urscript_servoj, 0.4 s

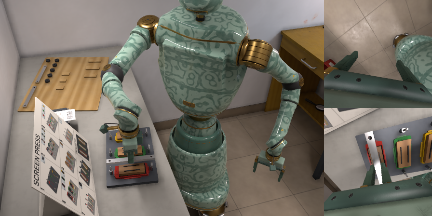R joints 85 4 -69 61 108 -123 147, 590 -31 890, 0 -1 -100, -79 -61 0, 17. L joints -41 27 5 98 43 -55 13, 83 407 527, 1 0 -100, 0 -100 0, 110. Torso joints 265. Base. Camera 1240 459 1744, -69 -38 -61, -48 87 0
servoj([1.4766, 0.0739, -1.2011, 1.0624, 1.8856, -2.1477, 2.5610]) # right
rq_move(215) # right
servoj([-0.7182, 0.4721, 0.0946, 1.7054, 0.7522, -0.9574, 0.2237]) # left
rq_move(0) # left
set_torso([0.265])
set_base([0.000, 0.000, 0.0000])

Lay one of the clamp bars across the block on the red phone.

servoj([1.4548, 0.0696, -1.1980, 1.0488, 1.8436, -2.1110, 2.5365]) # right
rq_move(229) # right
servoj([-0.7179, 0.4723, 0.0942, 1.7041, 0.7529, -0.9558, 0.2223]) # left
set_base([0.000, 0.000, 0.0005])
